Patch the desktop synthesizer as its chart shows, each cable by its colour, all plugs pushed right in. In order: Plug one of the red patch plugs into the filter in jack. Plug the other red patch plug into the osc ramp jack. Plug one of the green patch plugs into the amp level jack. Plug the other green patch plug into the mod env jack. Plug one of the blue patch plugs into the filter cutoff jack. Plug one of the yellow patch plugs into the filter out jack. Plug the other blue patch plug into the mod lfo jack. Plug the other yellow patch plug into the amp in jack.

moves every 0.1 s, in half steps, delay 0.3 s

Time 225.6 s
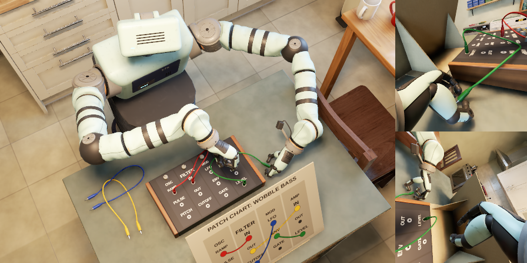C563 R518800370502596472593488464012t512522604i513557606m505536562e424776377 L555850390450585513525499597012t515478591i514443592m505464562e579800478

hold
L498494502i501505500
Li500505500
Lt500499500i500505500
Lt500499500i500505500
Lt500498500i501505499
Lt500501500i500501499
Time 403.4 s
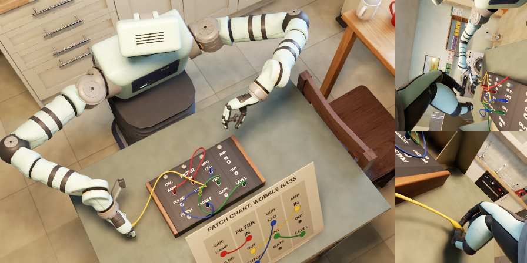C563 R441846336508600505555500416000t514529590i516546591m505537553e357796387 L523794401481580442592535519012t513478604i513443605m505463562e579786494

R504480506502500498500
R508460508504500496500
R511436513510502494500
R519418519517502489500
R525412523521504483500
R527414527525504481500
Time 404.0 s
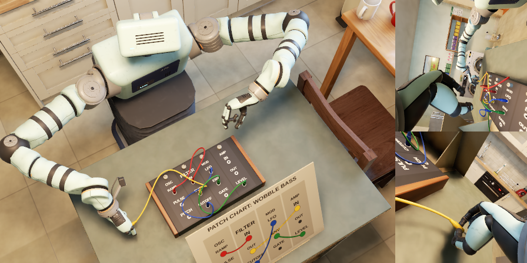C563 R442842337510599507555500416000t514529590i516546591m505537553e357795387 L523794401481580442592535519012t513478604i513443605m505463562e579786494

R531420531529504481500
R536424536529504479500
R542430540529504479500
R544436544529504479500
R548442548529506479500
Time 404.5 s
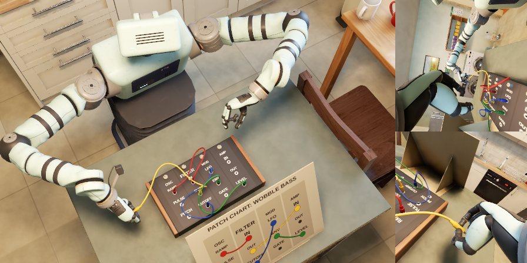C563 R449819344525593527552510416000t514529590i516546591m505537553e361791385 L523794401482580442592535519012t513478604i513443605m505463562e579786494

R552448552529506477500
R556458555529504477500e525494487
R558464557529504479500
R561472559529504479500
R563480559529504477500
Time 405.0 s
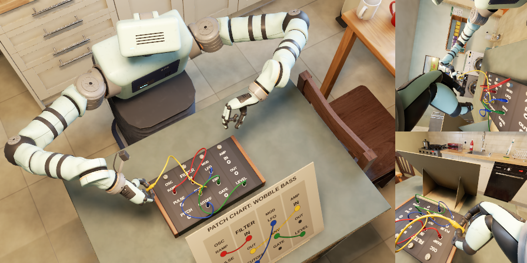C563 R463802357544576549552523418000t514529590i516546591m505537553e366789382 L523794401482580442592535519012t513478604i513443605m505463562e579786494

R565490559527506479500
R564496557523504481500
R550500546517502487500
R533502529510502490500
R515500517
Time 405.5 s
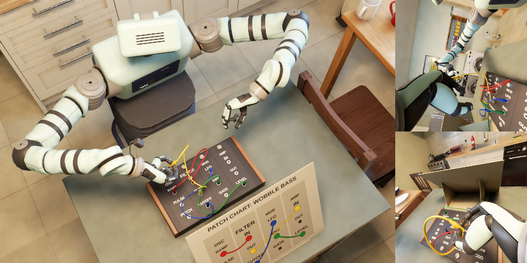C563 R481796373558550564554535423000t514529590i516546591m505537553e373789378 L523794401482580442592535519012t513478604i513443605m505463562e579786494

R504500506502500498500
hold
hold
R498496502
hold
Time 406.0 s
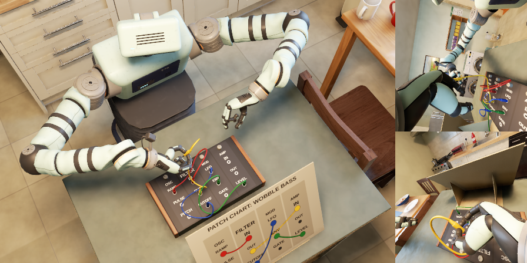C563 R489796380563540567556538426000t514529590i516546591m505537553e377791376 L523794402481580442592535519012t513478604i513443605m505463562e579786494

L498496502
L490488496500504504500e497496484
L479478485500510508500
L465468474501518514500
L455458466501524520500
L450456462499526522500
L448456460499526522500
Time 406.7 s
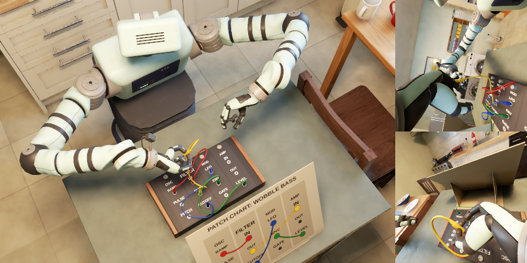C563 R489796380563540567556538426000t514529590i516546591m505537553e377791376 L521792400477579443591538515012t513478604i513443605m505463562e579785490

L448464462499520516500
L448478464500512510500
L451494470498506506500
L459506474
L467518481
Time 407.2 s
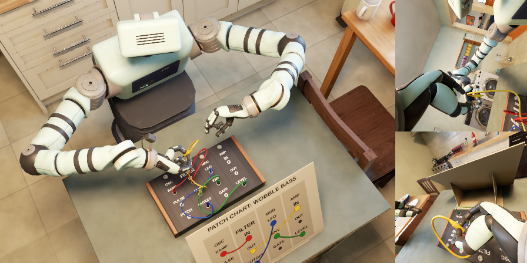C563 R489796380563540567556538426000t514529590i516546591m505537553e377791376 L507781389451573453584553496012t513478604i513443605m505463562e573788469

L473524487
L476524491
L480520493
L484514495
L488510497
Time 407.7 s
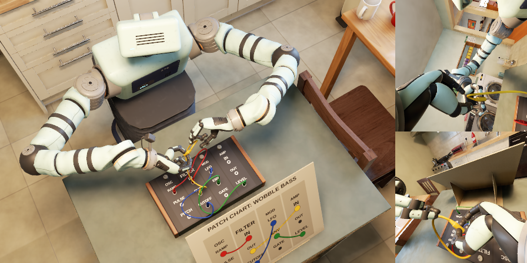C563 R489796380563540567556538426000t514529590i516546591m505537553e377791376 L496784382448572454583555493012t513478604i513443605m505463562e568789460

L490508498
L494506500
L496502502
hold
hold
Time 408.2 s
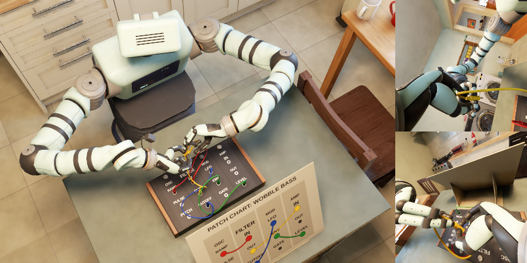C563 R489796380563540567556538426000t514529590i516546591m505537553e377791376 L492789380448572453583555493012t513478604i513443605m505463562e567791457

hold
Lt500498500i500501500
L500498502t500494500i500505500
hold
Lt500495500i500506500
Lt500496500i500506500
Lt500496500i501506500
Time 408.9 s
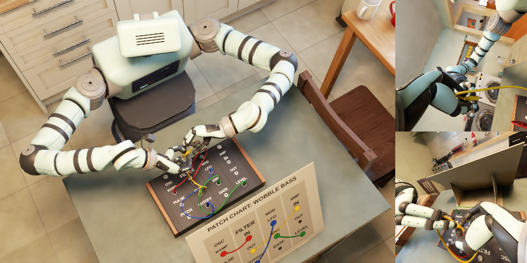C563 R489796380563540567556538426000t514529590i516546591m505537553e377791376 L491789380448572453583555493010t513476604i513444606m505463562e567792457

Lt500496500i501506500
Lt500496500i501506500
Lt500498499i500503499
Lt500493498i501508497m500500499
Lt501491497i502510496m500500497
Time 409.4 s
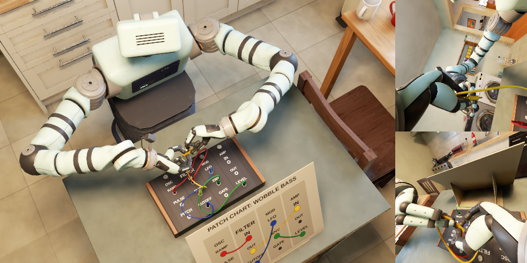C563 R489796380563540567556538426000t514529590i516546591m505537553e377791376 L491789380448572453583555493000t513470605i514452606m505463562e567792457

Li502509497
Lm500500497
Lm500500497
hold
hold
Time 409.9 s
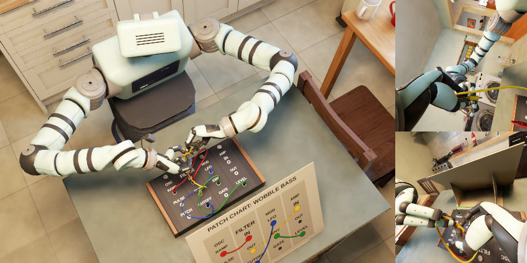C563 R489796380563540567556538426000t514529590i516546591m505537553e377791376 L491789380448572453583556493000t513469605i514454606m505463560e567792457

Lm500500497
hold
hold
hold
Rt501504498i501496498
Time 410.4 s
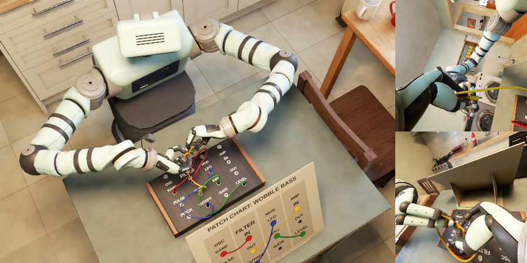C563 R489796380563540567556538426000t514529590i516546591m505537553e377791376 L491789380448572453583556493000t513469605i515454606m505463556e567792457

Rt500501500i500499500
Rt500499500i500501500
Rt500498500i500501500
Ri500502499
Rt500497500i500502500 L500496502
Rt500494500i499509499m500499502
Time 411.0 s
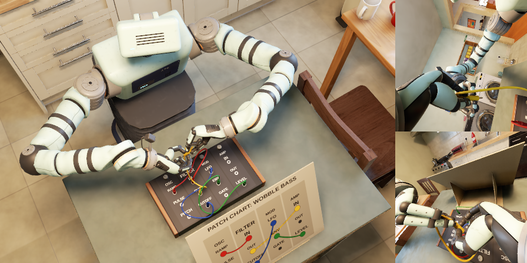C563 R489796380563540567556538426002t514528590i515547592m505537553e377791376 L491789380448572453583556493000t513469605i515454606m505463554e567792457

Rt500492500i499510500m500500505
Rt500495501i499508500m500499506
Rt500498500m500500505
Rm500500504
Rm500500503
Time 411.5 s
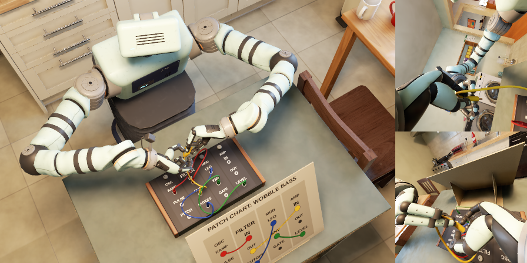C563 R489796380563540567556538426011t514522590i515555591m505537555e377791376 L491789379448572453583555493000t513469605i515454606m505463554e567792457

hold
hold
R496494498m500500501
R490492492
R485490487
R485490485 L502498504
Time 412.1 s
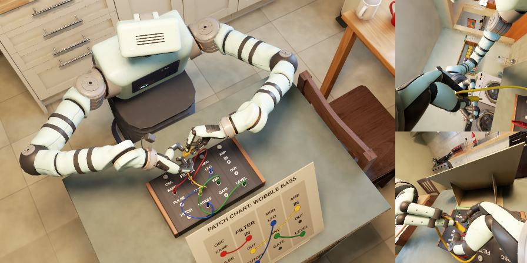C563 R489796380563540567556538426015t514520590i514559592m505536562e377791376 L491789379448572453583556493000t513469605i515454606m505463554e567792457

R502508498500500504500 L514498509502500494500
R521530517502500506500 L529500513503500488500
R539548532502500506500 L549506522503502478500
R548558540502500508500 L565512529505502470500
R541548534502500508500 L571524531505500466500
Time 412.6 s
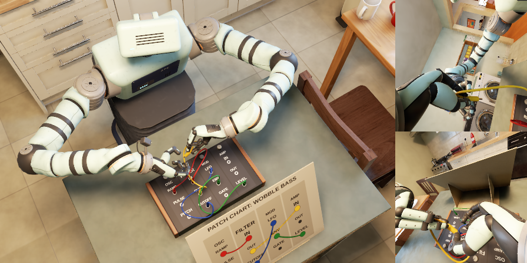C563 R487796377562540567555538426015t514520590i514559592m505536562e376791376 L493789380449573454584554493000t513469605i515454606m505463554e567791458

R527530523 L569532529506502464500
R511514515 L563540527508502464500
R502502506 L555548524507500466500
L543558520505500472500
L529564515503502478500
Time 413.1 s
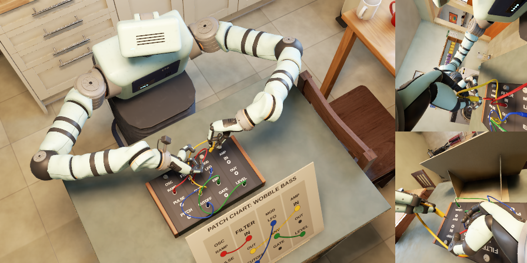C563 R497809384559542568553543427015t514520590i514559592m505536562e385794372 L510796386470585457595530494000t513469605i515454606m505463554e570785466

L516564509503502486500
L506560504
L500552502
L498542502
L498528504
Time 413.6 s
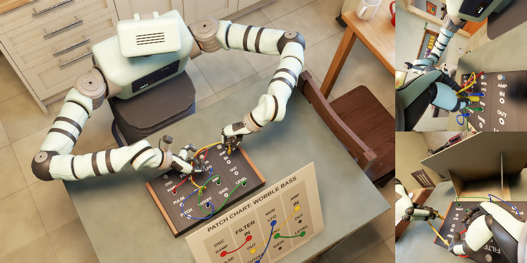C563 R498810385560543568553543427015t514520590i514559592m505536562e385794372 L522813391490592461599509494000t513469605i515454606m505463554e573786471

L498516504
hold
hold
hold
hold
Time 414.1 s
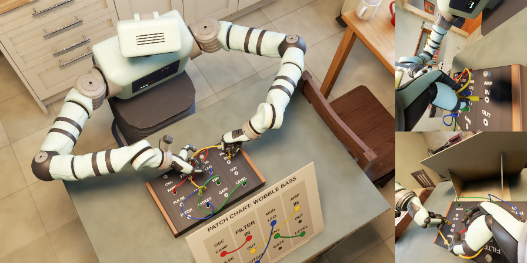C563 R498809385560543568553543427015t514520590i514559592m505536562e385794372 L522824391490592461599508494000t513469605i515454606m505463554e575790472

hold
L498496500
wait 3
L500500502
L500504502498500498500
L500508502496500498500
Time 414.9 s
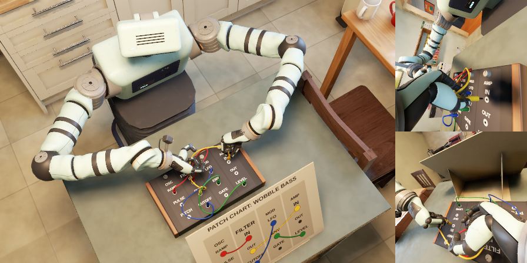C563 R498810385560543568553543427015t514520590i514559592m505536562e385794372 L522824391490592461599508494000t513469605i515454606m505463554e575790471

L500510504
L500508504498500498500
L500506502
L498504502
L498504502
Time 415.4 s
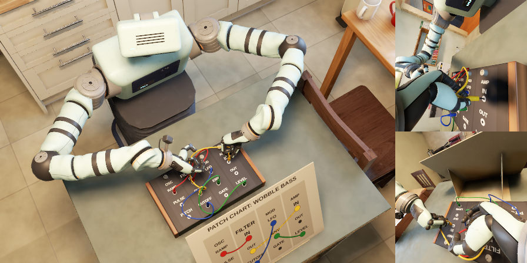C563 R498810385560543568553543427015t514520590i514559592m505536562e385794372 L522826391491591460600507494000t513469605i515454606m505463554e575791472

hold
hold
hold
L500500502
L500504502
L498506502
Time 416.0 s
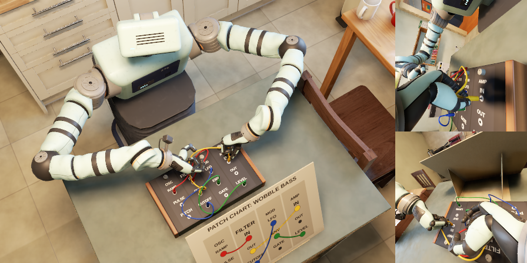C563 R497809385560543568553543427015t514520590i514559592m505536562e385794372 L522828391492591459600506494000t513469605i515454606m505463554e575792472

L498508502
L500512502
L500512502
L500512502
L500514502
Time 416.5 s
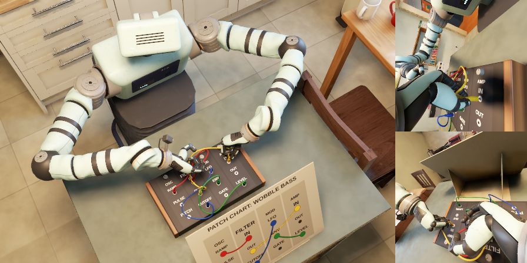C563 R497809385560543568553543427015t514520590i514559592m505536562e385794372 L522829391492591459600506494000t512469604i515454606m505463554e575792472

L500514500
L500516500
hold
hold
hold
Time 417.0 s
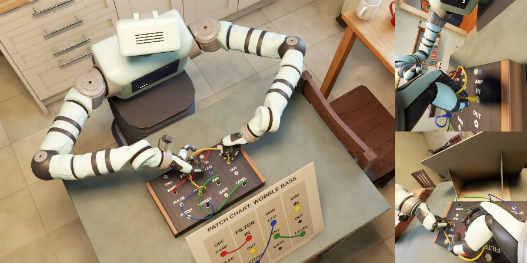C563 R497809385560543568553543427015t514520590i514559592m505536562e385794372 L522831391492591459600506494000t511469604i514454606m505463554e576793472

R486484493t500501500i500499499 L500502502t502493498i500507497
R471470481498500502500t500504499i500495498m500500499 L500496502500500500500t502500499i499500499m500500504
R449460468492498506500t500501500i500498500m499500500 L500496502t502507500i499492500m500502504
R430454457488496509500t501505499i501495499m500500498 Lt502509500i499490500m500500506
R416460450479496513500t500500501i500500501m500500501 Lt501509501i499490500m500500505
R412470448473494517500i500501501m500500501 L498494502t500505501i499495500m500499505
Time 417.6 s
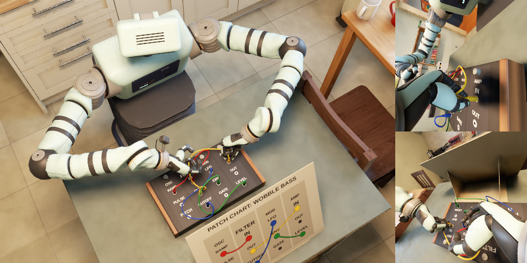C563 R494807383559543568553543427013t514521590i514557591m505536562e383793373 L522831391492591459600506494000t511469604i513454606m505463555e576793472

R410482446471494519500 L498484504t500502500i500498500m500499504
R408490444471494519500 L500468506m499499504
R408496444471492519500e463488526 L502440510m499500501
R410502446469492521500 L503416518
R412508448471494521500 L503410530500496500500m500500499
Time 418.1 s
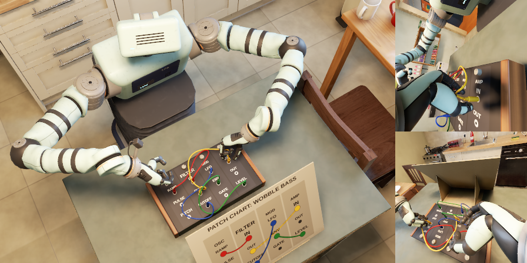C563 R472799368550563559551534421011t514523591i515556592m505536563e369788380 L522830391492591459600506494012t512478605i512443606m506464562e576793472

R416512448473496519500 L504414540500492500500
R434512457479496513500 L510416550500490500500
R457510472488498509500 L511422559500488500500m500500499
R479504487 L511430565502486502500e502470556
L511438567502488502500
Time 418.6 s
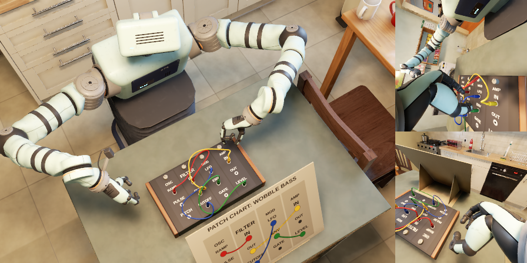C563 R447801353535584542551521416011t514522591i515556592m505536563e359786388 L523809397493591459600506497012t513478604i513443606m505463563e575784478

L508454554500492500500
L504472536500494500500
L503486518
L500494506502500500500
R500498502
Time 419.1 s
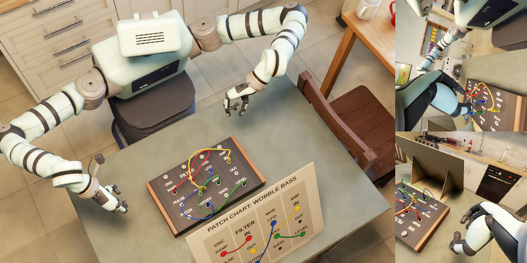C563 R441803348531587538551518416011t514522591i515556592m505536563e357786390 L526792413498591458599506508012t513478604i513443606m505463562e576777494

L500498502
hold
hold
hold
hold
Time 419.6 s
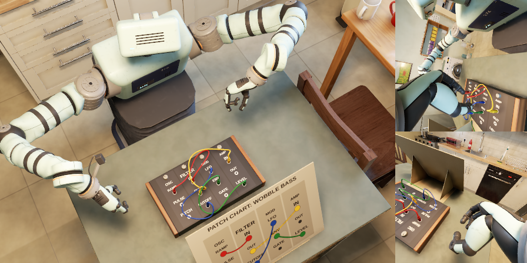C563 R441803348531587538551518416011t514522591i515556592m505536563e357786390 L526790415498591459599506509012t513478604i513443606m505463562e576776496

hold
hold
hold
hold
hold
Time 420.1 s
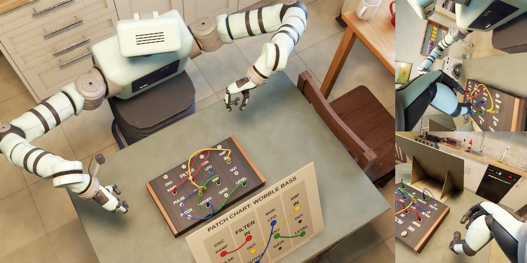C563 R441803348531587538551518416011t514522591i515556592m505536563e357786390 L526790415498591459599506509012t513478604i513443606m505463562e576776496

hold
hold
hold
hold
hold
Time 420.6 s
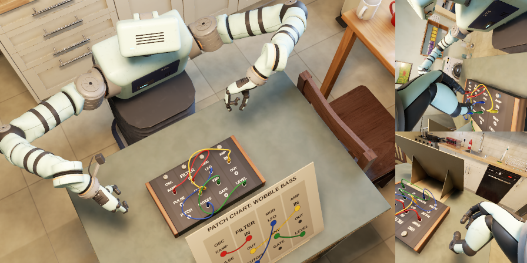C563 R441803348531587538551518416011t514522591i515556592m505536563e357786390 L526790415498591459599506509012t513478604i513443606m505463562e576776496

done
